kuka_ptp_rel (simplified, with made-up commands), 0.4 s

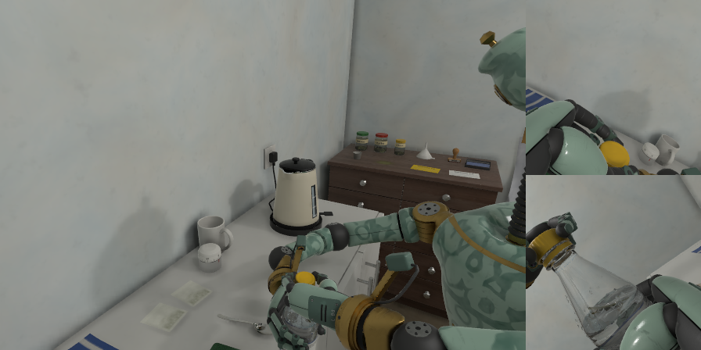R joints 67 33 121 77 -43 -44 20, 464 14 135, -41 91 -9, 91 41 -2, 26, tips 10 19 102, 18 59 104, 1 56 106. L joints 134 30 43 84 35 -32 -14, 470 -7 231, -25 -92 -31, -96 26 0, 11, tips 15 -22 104, 15 -54 105, 6 -38 50. Torso joints 540. Camera 634 384 552, -23 -91 -34, -97 25 -1

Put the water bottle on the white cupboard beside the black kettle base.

R: PTP_REL {A1 -2.88, A2 15.94, A3 -1.80, A4 16.91, A5 -1.78, A6 15.35, A7 7.06}
R: GRIP(10.1)
L: PTP_REL {A1 10.86, A2 3.35, A3 -7.75, A4 5.57, A5 -2.24, A6 4.01, A7 6.24}
L: GRIP(35.7)
L: SET_thumb({thumb_x -1.6, thumb_y 16.1, thumb_z 1.3})
L: SET_index({index_x -2.2, index_y -18.5, index_z 0.5})
L: SET_middle({middle_x -0.5, middle_y 1.6, middle_z 7.8})
